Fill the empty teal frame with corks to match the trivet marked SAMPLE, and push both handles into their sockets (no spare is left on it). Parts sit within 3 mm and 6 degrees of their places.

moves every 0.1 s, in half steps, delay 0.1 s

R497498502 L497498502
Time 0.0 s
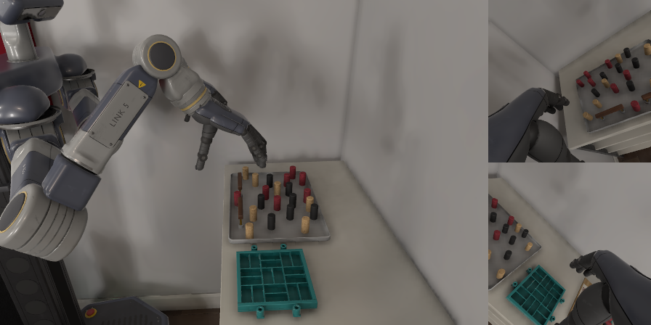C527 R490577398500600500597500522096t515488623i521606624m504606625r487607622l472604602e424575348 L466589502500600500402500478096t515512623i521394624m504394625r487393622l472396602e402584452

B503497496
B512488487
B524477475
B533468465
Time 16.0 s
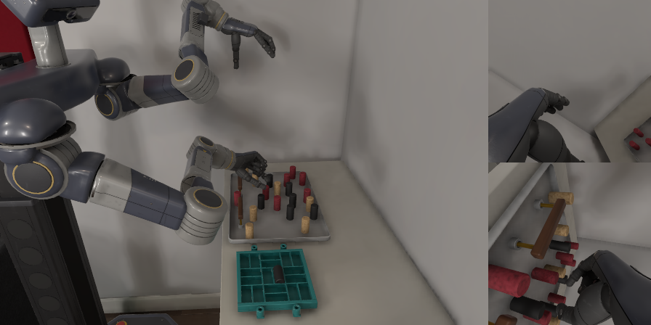C527 R512636481576561478527500596016t515525624i515569625m506543574r490540566l478539559e474602388 L505549517531595509405530510096t515512623i521394624m504394625r487393622l472396602e467550457

R499510514
hold
R499500498
hold
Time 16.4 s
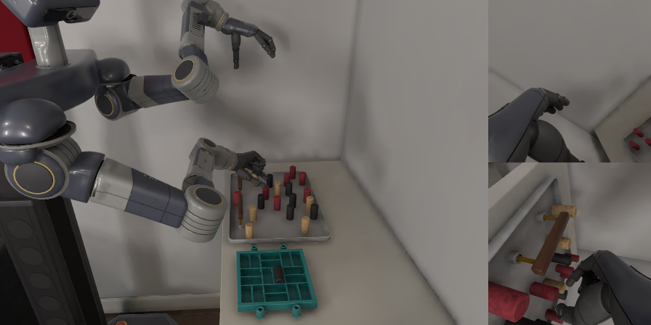C527 R511638485577562483521500598016t515525624i515569625m506543574r490540566l478539559e474602390 L505549517531595509405530510096t515512623i521394624m504394625r487393622l472396602e467550457

hold
R500502496
R501508495502498499500
R500518496
R498526497
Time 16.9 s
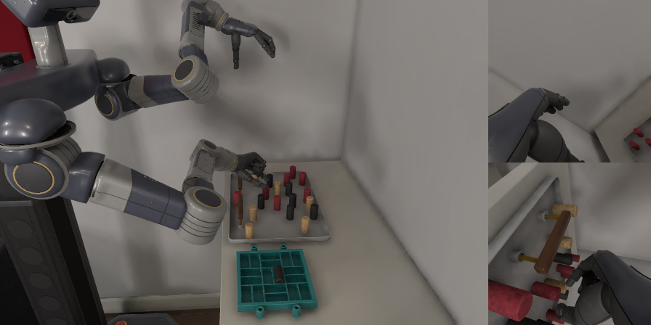C527 R512639484577562485520499598016t515525624i515569625m506543574r490540566l478539559e474603389 L505549517531595509405530510096t515512623i521394624m504394625r487393622l472396602e467550457

R497530499
R497528499
R497522499
R497512499t500504500i500497500
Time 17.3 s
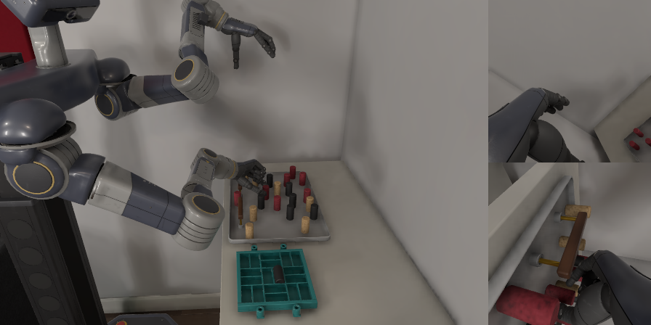C527 R512646484577562484520500598016t515525624i515569625m506543574r490540566l478539559e472607389 L505549517531595509405530510096t515512623i521394624m504394625r487393622l472396602e467550457

R497506499t500505500
R497504499t500505500i500497500
Rt500504500i500497500
Rt500504500i500497500
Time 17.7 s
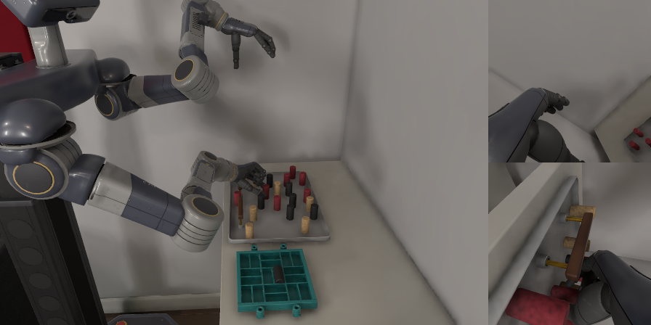C527 R512648484577562485520499598009t515530624i516566625m506543574r490540566l478539559e472607389 L505549517531595509405530510096t515512623i521394624m504394625r487393622l472396602e467550457

Rt500504500i500496500
Rt500502499i500498499
Rt501506498i501494498m500500498r500500498l501501498
Rt501507498m500500497r500500497
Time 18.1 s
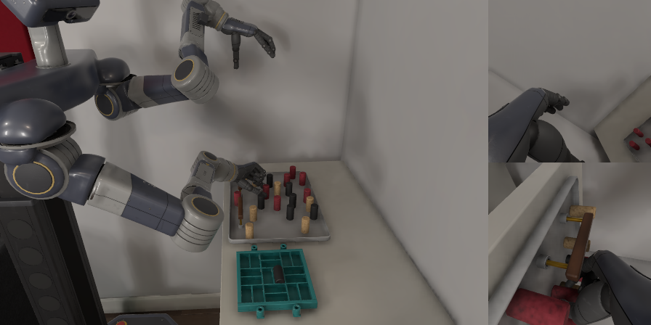C527 R512648484577562485520499598008t515531625i515565625m506543574r490540566l478539559e472607389 L505549517531595509405530510096t515512623i521394624m504394625r487393622l472396602e467550457

R499496498m500500497r500500497l501501497
R499478498i500494499m500500497r500500497e508484502
R499456498m500500497r500500497l500500498e514474501
R498434492499500503500m500500497r500500497l500500498e517468493
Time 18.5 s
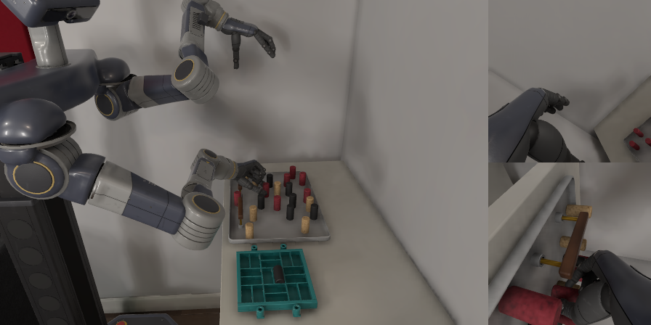C527 R512644484577561485520499598007t515532624i515565625m506543570r490540562l479540556e472606389 L505549517531595509405530510096t515512623i521394624m504394625r487393622l472396602e467550457

R497426479501500509500e517464481
R497442451502498522500m500500497r500501498l500501498
R494464422502496536500
R492480400504494546500
